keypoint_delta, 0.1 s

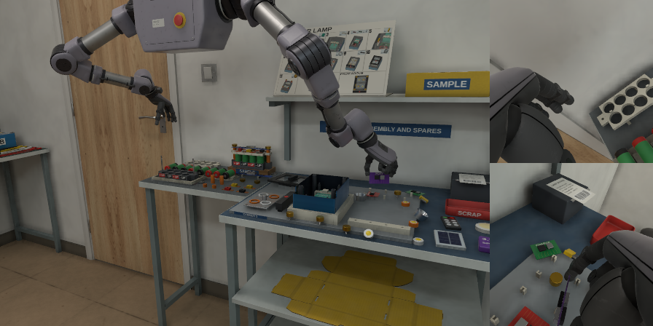R 453 346 1221, 1 94 35, 96 8 -26, 42, tips 15 7 124, 24 84 126, 5 45 65, -12 42 58, -27 38 53. L -379 203 1732, 0 100 0, -49 0 -87, 96, tips 15 12 123, 26 -105 124, 5 -106 125, -16 -106 122, -40 -102 103. Base. Camera 451, -1 23 97, 100 3 0

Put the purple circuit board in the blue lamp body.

R485494514499504480473501504t500505500i499494500m500500500r500500500l500500500 Lt500500500 B500500500
